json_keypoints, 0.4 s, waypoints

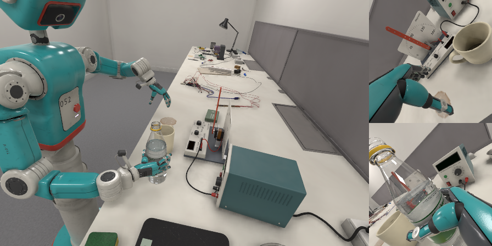R 375 -38 101, 8 100 0, 100 -8 1, 63, tips 10 -11 80, 14 73 81, 3 67 83, -8 66 80, -19 77 61. L 318 221 145, 0 0 -100, -100 0 0, 63, tips 10 8 81, 14 -69 82, 3 -70 83, -8 -70 80, -19 -69 68. Camera 483 -479 493, -6 85 -52, 99 12 8
{"right": {"points": [364.6, -157.6, 100.8, 333.1, -34.5, 100.7, 416.2, -41.5, 101.3], "thumb": [9.7, -10.7, 79.7], "index": [14.1, 72.8, 80.8], "middle": [2.7, 66.8, 82.8], "ring": [-8.2, 65.9, 80.3], "little": [-18.6, 76.5, 61.4]}, "left": {"points": [317.9, 221.0, 265.5, 275.9, 220.9, 145.6, 359.3, 220.9, 145.4], "thumb": [9.9, 7.6, 81.3], "index": [13.9, -69.5, 82.1], "middle": [2.7, -69.8, 82.7], "ring": [-8.3, -70.2, 80.2], "little": [-18.6, -68.7, 67.6]}}

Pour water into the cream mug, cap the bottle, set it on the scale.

{"right": {"points": [364.4, -157.5, 100.6, 337.5, -34.9, 100.6, 411.3, -41.0, 101.1], "thumb": [9.6, 6.9, 83.4], "index": [14.1, 61.9, 83.7], "middle": [2.7, 61.7, 82.8], "ring": [-8.2, 63.1, 80.2], "little": [-18.6, 75.5, 62.4]}, "left": {"points": [317.6, 220.9, 265.5, 275.8, 220.8, 145.6, 359.2, 220.9, 145.5]}}
